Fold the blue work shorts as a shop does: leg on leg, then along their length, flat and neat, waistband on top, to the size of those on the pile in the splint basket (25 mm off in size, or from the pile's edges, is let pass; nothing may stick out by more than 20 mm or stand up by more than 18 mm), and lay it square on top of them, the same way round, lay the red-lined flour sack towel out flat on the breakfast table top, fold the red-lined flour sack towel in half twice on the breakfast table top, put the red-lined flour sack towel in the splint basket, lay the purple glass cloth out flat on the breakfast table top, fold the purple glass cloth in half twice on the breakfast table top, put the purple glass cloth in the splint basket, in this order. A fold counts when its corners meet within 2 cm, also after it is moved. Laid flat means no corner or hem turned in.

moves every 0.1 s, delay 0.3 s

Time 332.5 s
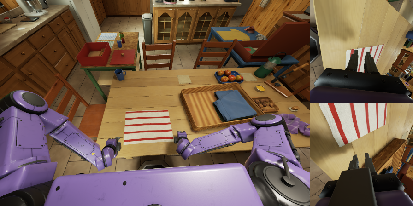C555 R540675311507581558495442581023e610595290 L437675300496581558494442581022e394567294

R495490530484497503500 L495490530484500499500
R495491531484499501500 L497491531484500499500
R495492531484500500500 L498493531484499499500
R495493532485500500500e485491516 L499494532485499499500
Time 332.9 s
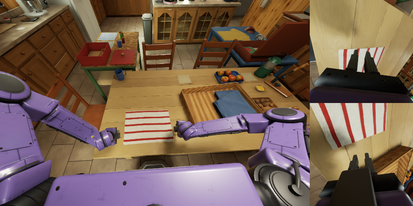C555 R538670321499591542494458591023e613584291 L435671309497591542494458591022e399547293

R495495527487500500500 L499495528487499499500
R496497521491500500500 L501496522491500499500
R498498511494500500500 L502497512494500499500
R499499504
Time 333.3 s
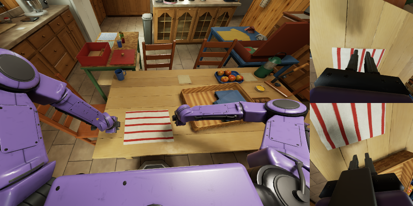C555 R536667332499597524493476597023e610578296 L434668320498597524493476597022e416534295

hold
L499500499
R500500500
R500500501500500500517 L500500500500500500518
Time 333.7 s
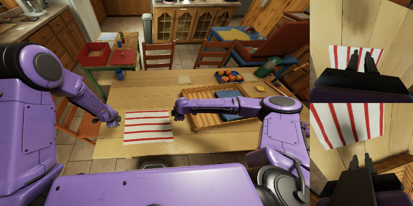C555 R535667336499599517493483598023e606577299 L434667325499599517493483598022e432531296

R499500505 L500500505
R497500511499500500500 L500501513498500500500
R494501519497500500500 L500502523497500500500
R491502526496500500500 L501503532496500500500
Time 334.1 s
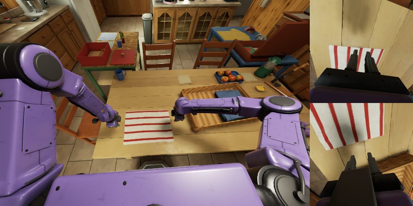C555 R535667336499599517493483598040e606577299 L434667325499599517493483598038e433531296

R491504530495500499500e478505515 L503504537495500500500e544522506
R490506531495500499500 L503505538495500499500e538527507
R490508530494500499500 L503507537494500499500e529531508
R489510530494500500500 L503509536494500499500e522533508
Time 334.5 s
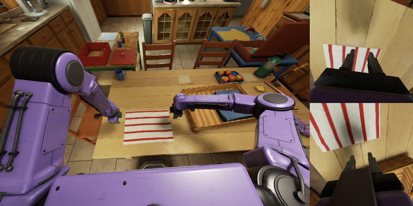C555 R533667342499599514493486599040e603577302 L434668332499599514493486599040e443534298

R489513529494500500500 L504512534493500500500e515537509
R489515528493500500500 L505515533493500500500
R489519526492500500500 L507519531493500500500
R488523524492500500500 L508523528492500499500
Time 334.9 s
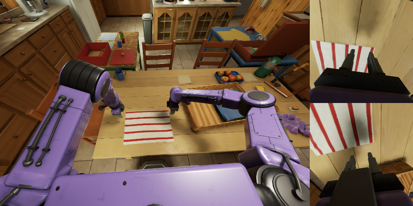C555 R529670354500600506493494600040e594580307 L435671346500600506493494600040e455545301

R489528519494500499500 L508528522493500499500
R490532514 L508532517
R493530509499500500500 L507530510
R496524505500500500500 L506523506
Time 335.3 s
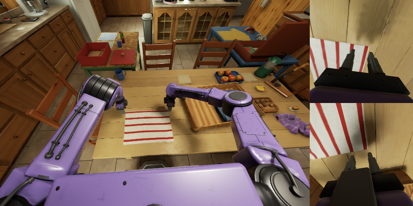C555 R525678363500600496493504600040e581585311 L437678356500600496493504600040e457560304

R499518502e489514497 L503517502
R500515500e492512497 L501515501
R500513500 L500514500
R500511501 L500511501
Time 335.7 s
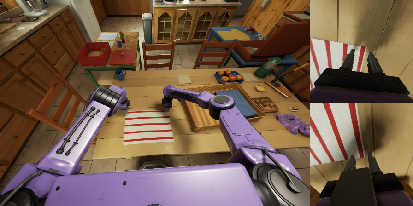C555 R523687366500600493493507600040e570592312 L440687360501600493493507599040e455574305

R500509500 L500508501
R500506500 L500506500
R500503500
hold
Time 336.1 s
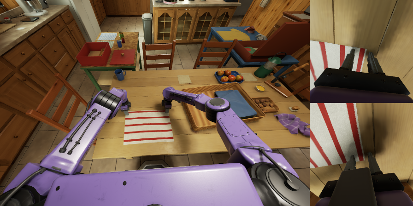C555 R523692366501600494493506600040e567596311 L440692360501600494493506600040e453578305

hold
R501501498500500500492 L501502498500500500492
R501501497 L501502497
R501501495500500500492 L501502495
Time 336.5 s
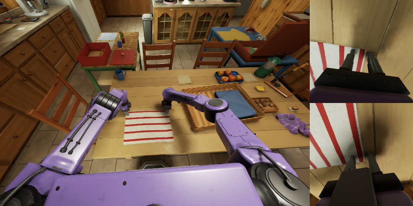C555 R523693366501600494493506600040e566597311 L439693361501600494493506600040e453580305

R501501495 L501502494499500500492
R500501494499500500492 L501502492
R500501494 L501501493499500500492
R500501495499500500492 L501502493
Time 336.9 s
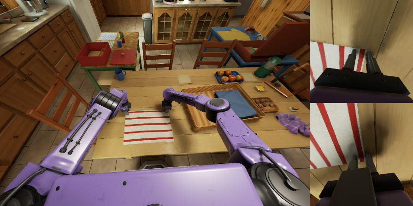C555 R523693365500600495493505600027e567596310 L440693360500600495493505600025e453579305

R500501496500500500500 L500501495499500500493
R501501497500500500496 L500502496
L500502497500500500496
R500501499500500500497
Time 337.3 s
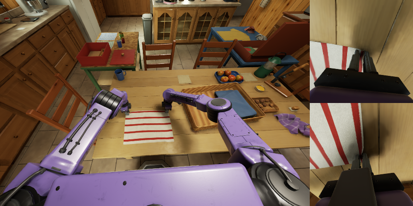C555 R523693364500600494493506600011e569596311 L440693358500600494493506600017e454578305

L500502499500500500497
hold
hold
R501496500502500500500 L500496500502500500500
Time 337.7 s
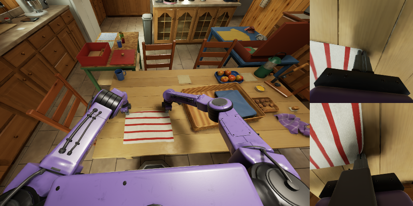C555 R523693363500600494493506600002e569596311 L440693357500600494492506600002e455577305

R501490498504500500500 L500490498504500500500e501481502
R501483494505500500500 L500484494505500500500e505471501
R501480487505500501500e525483500 L501480487504501500500e505467497
R502479482504500501500e526484498 L502480483504501501500e509467496
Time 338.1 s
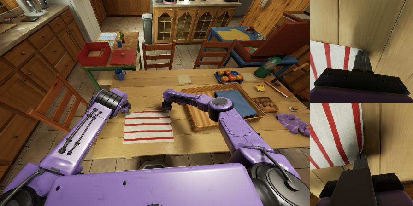C555 R523692363500600495493505600002e570595311 L440692357500600495492505600002e455577305

R502482479503500500500e526487496 L502481480504500501500
R501481480504500500500 L502482481504499500500
R501482480505500500500 L501482481505500500500
R501481481507500501500 L501482482506500500500e493466495
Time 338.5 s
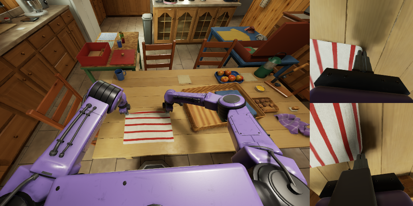C555 R524687359500600501493499600002e578590311 L440687354500600500493500600002e457566305

R502482480507500501500 L501482481507500501500
R502482479507500501500 L502483480507500500500
R502483479507500500500 L502484479508500500500
R502485479508500500500 L502485479508500500500
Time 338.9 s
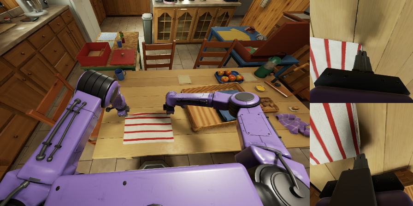C555 R524679351499600508493492599002e587584309 L441680346499600508493492599002e458554302

R502485479508500500500 L501485479508500501500
R502486477509500500500e517494491 L501486478508500501500
R502487477509500500500e516496491 L502488477509500501500
R503493476510500500500e514501491 L502493477510500501500
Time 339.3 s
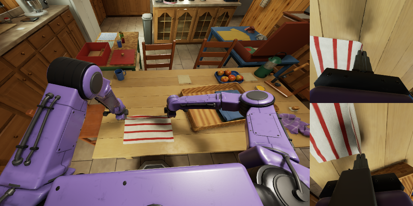C555 R525673344499598517493482598002e593580307 L442674339499599517493483598002e450543301

R503498477511500500500 L502498477511500501500
R502505477512500501500 L501504479513500501500
R502509478513500501500 L502509479513500500500
R502514479513500501500 L502513481513500500500
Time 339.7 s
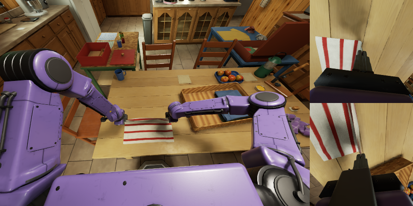C555 R526669337498596527493473596002e599578304 L442670332498596526493474596002e434536299

R502515480513500500500 L502515482513500501500
R502517481512500501500 L502516482513501501500
R501517481511500501500 L502516482512501501500
R501518482511500501500 L501517482511500501500e493539506
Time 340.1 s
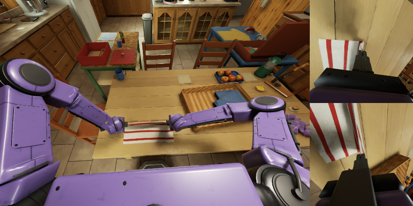C555 R527673328497590543494457590002e602581302 L443673324497591542493458590002e416543299

R501518482510500500500e497525493 L501518483511500501500e502536508
R502518482510500500500 L501518483511500500500e505537507
R503517481510500501500 L502516482510500500500e503538504
R503515479509500501500 L503513480509500500500e497537500
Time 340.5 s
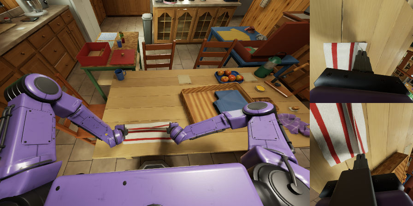C555 R527679322496584555494445583002e601588300 L444679318496584554494446584002e410556301

R502512477507500501500 L502511478507500501500
R501508480505500500500 L501508481505500501500
R501505485 L501505486503500500500
R501503492502500500500 L501502493
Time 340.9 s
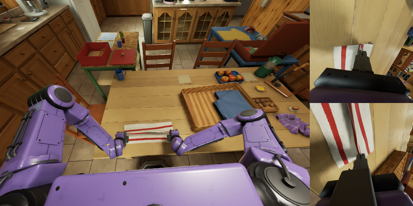C555 R528684315496577564495436577002e600597297 L444684311495577564494436577002e411569303

hold
hold
R500500500
hold
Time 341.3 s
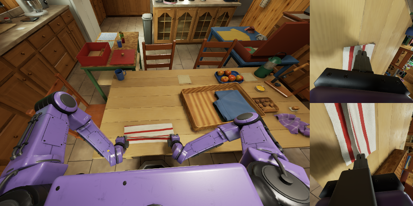C555 R529686310495574567495433574002e599601296 L445686307495575566494433574002e410577302

hold
R500500497 L500500498501500501500
R500500494 L500501497502500501500
R500501490501500500500 L500501495
R500502488e495503502 L500501495503500500500
R500502487e493503503 L500501494503500500500
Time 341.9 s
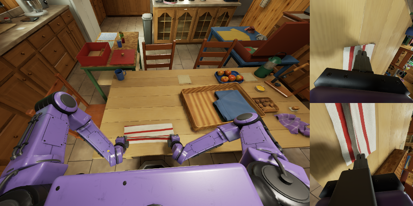C555 R529686310495574567495433574002e599602295 L445686306495574567495433574002e410577302

R500501488501500500500e492502504 L500502495503500500500
R500501490e493502503 L500501496503500500500
R500501492e494501504 L500501497
Re495500503 L500500498
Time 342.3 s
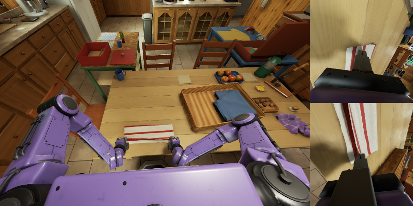C555 R529687306495574568495432573002e598603296 L445687305495572569495431572002e410580301

hold
hold
hold
R500500500500500500516 L500500500500500500517
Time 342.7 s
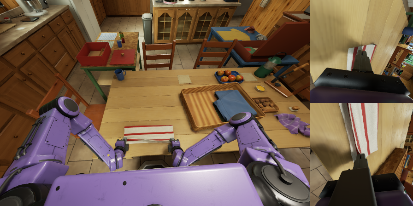C555 R529687303495573568495432573002e596603297 L445687304495571570495429571002e409583301

L500499500
R500499500e496497504 L500498500
R500498500e496497504
R500498499e496497504 L500499499
R500499496e497499503 L500499494499500500500
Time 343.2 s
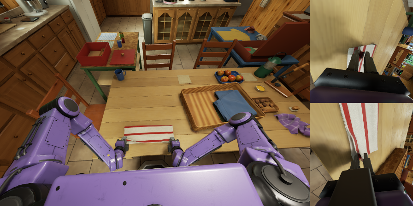C555 R529687303495573568495432573016e596603297 L445687304495571570495429571019e409583301

R501499492498500500500e497497504 L501499488498500500500
R502499487495500500500 L501499480495500500500
R503498483491500499500 L501499476492500499500
R505497482488500499500 L501498474490500499500
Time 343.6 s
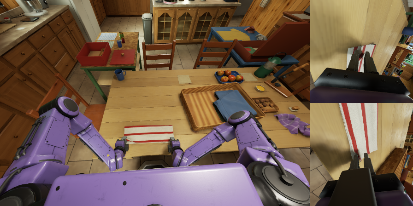C555 R529687303495573568495432573018e595603298 L445687304495571570495429571019e409583301

R507496483487500499500 L500497475488500499500
R510493486486500499500 L499495477486500499500
R512489489486500499500 L497492481485500499500
R514485493486499499500 L497489487485501500500
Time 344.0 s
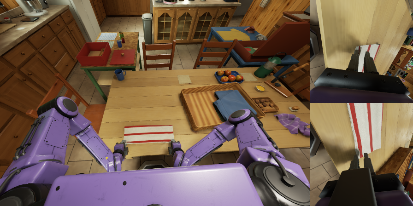C555 R529686299496578563495437577018e595600299 L445686297495575566494434575019e408582300

R515484497487499499500 L497488493486502500500
R516484502488498498500 L499487499487503500500
R516484507489497498500 L499487503487503500500
R516485511490497498500 L499486507488503501500
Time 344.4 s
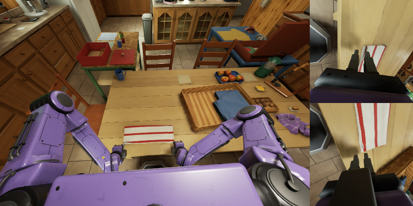C555 R534683293497588547494453588018e600592299 L445684288496586550494449586019e408574301

R515486514491497498500 L498487510489502501500
R515487515492497498500e518475486 L498487513491502500500
R514488517493497499500e516477486 L498489514491502500500
R514489518493498499500e515480487 L497489517492502500500
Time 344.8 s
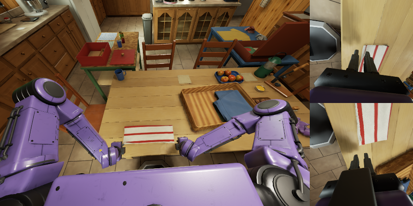C555 R539677295497594535490465593018e608580297 L444679289498593536497463593019e411559302

R513490519494498499500 L497490517493502501500
R510492516495499499500 L498491516495502501500
R507495512497499499500 L499495511496501500500
R504497506 L499497507
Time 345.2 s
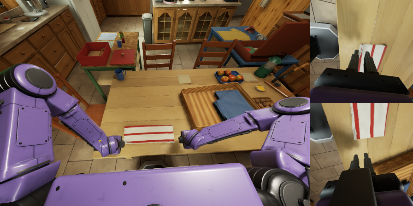C555 R544673301498597526486474596018e613571293 L443675294499597526500474597019e414546300

hold
R500499501500500500500
hold
hold
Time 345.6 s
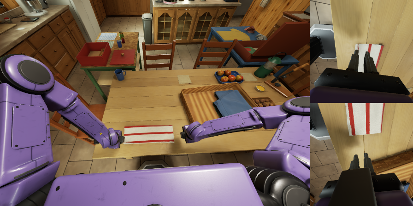C555 R547671305499598521485479597018e615567290 L443673298499598521501479598019e418540298

L501503505498500500500
L500507510495498500500
L500513516492497500500
L499517518489496499500
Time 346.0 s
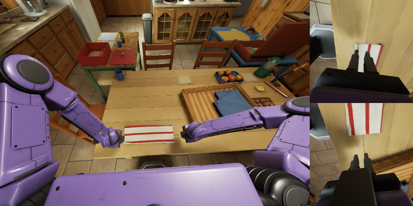C555 R547671306498598521485479597018e615567290 L443673298499598521501479598019e418540298

L500521518488495499500
L501523515488495498500
L503526510491496499500
L503526506494498499500
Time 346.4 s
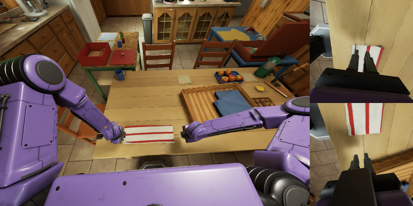C555 R547671306499598521485479597018e615567290 L442677304499599511498489599019e425540300

L502523502
L501517501
L500512499
L500508497
